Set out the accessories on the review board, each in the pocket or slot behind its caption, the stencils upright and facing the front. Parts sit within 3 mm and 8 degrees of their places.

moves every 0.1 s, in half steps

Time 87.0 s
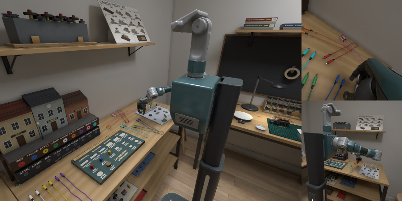C524 R486645525500600500426500567017t515524625i515569626m507543574r490540566l479539560e583581528

R547488610500504500500e560456501
R545488609500506500500e551462498
R545488609502506499500e542466497
R547488609502506499500
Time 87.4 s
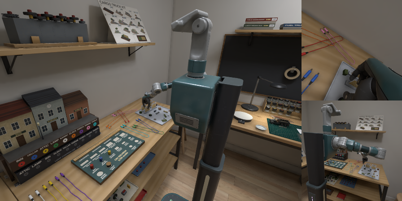C524 R495643547500600501428500569017t515524625i515569626m507543574r490540566l479539560e594573528

R547488609
R547488609500506500500
R547488609501506502500
R547488609501506502500
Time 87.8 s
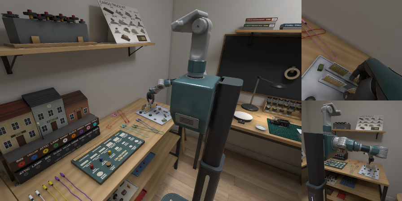C524 R505641570500600500431500572017t515524625i515569626m507543574r490540566l479539560e599569527

R547492609502504499500
R546498607502506499500
R541510600
R538522591500504500500
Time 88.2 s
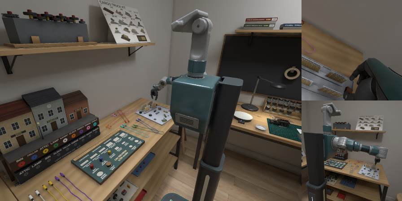C524 R514642591500600500433500574017t515524625i515569626m507543574r490540566l479539560e598569527

R530538570502504499500
R522548549
R513552525e471522502
R508548510
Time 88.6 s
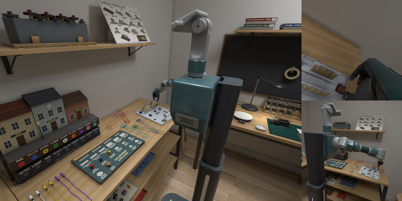C524 R518652600501600500434501575017t515524625i515569626m507543574r490540566l479539560e592574528

R503534501
R501522497
R500510496
hold
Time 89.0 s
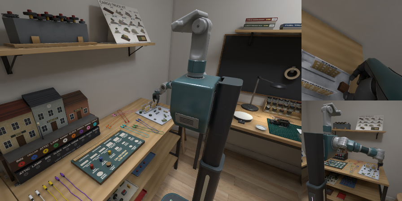C524 R519657601501600500434500575017t515524625i515569626m507543574r490540566l479539560e590576528

hold
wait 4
R500496494
hold
R500496494
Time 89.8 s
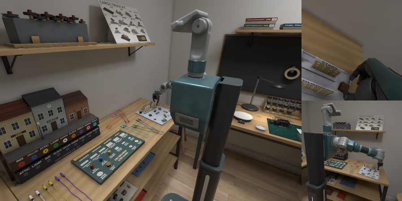C524 R519657600501600500434500575017t515524625i515569626m507543574r490540566l479539560e590576528

hold
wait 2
R500506496
R500514496498500501500
R500524496
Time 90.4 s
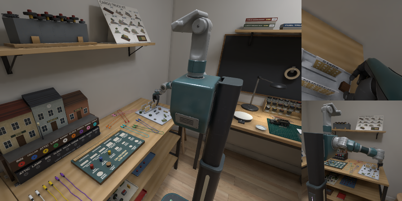C524 R518658600501600500434501575017t515524625i515569626m507543574r490540566l479539560e589577528

R500526496
R500524496
R500516496
hold
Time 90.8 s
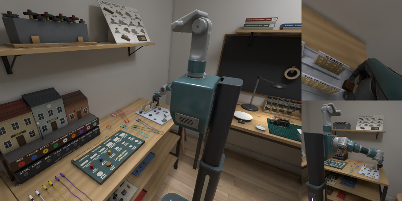C524 R519663600501600499434501575017t515524625i515569626m507543574r490540566l479539560e587579528

R500500496
hold
Rt500507500i500492500
hold
Ri501492500
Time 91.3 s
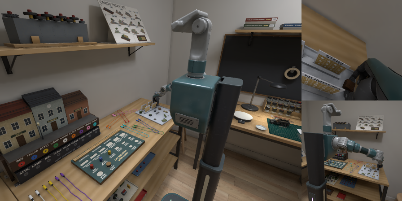C524 R519664600501600499434501575010t515528625i515564626m507543574r490540566l479539560e587580528

Rt500505500i501492499
Rt500504499i501493498r500500499
Rt501508497i502490496m500500497r500500497l500500498
Rt501509497l501500497
